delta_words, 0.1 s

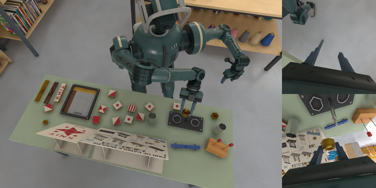R 234 892 363, -17 74 -65, 97 1 -25, 42. L 579 1040 648, 0 100 -1, 97 0 25, 62. Base. Camera 1890, -1 88 47, 100 1 0

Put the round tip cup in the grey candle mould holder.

R up 1 away 1 tipaway 0 close 10 L right 0 B508526512
